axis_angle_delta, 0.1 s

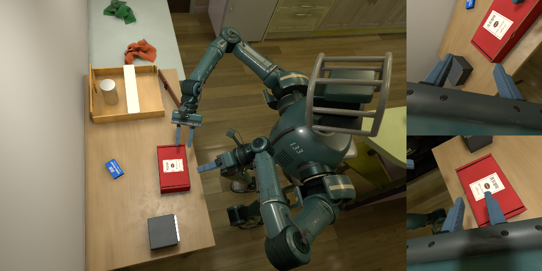R 480 -57 946, 16 75 -64, 98 -21 1, 35. L 416 70 996, 77 1 -64, -60 -32 -73, 70. Base. Camera 582 374 1817, -18 -46 -87, -98 13 14

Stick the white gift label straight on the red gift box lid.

right position: -0.9 -2.9 2.8; rotation: -0.06 0.05 -1.00 6.8; gripper: 7.0
left position: -0.3 1.1 1.0; rotation: -0.75 0.00 0.66 6.5
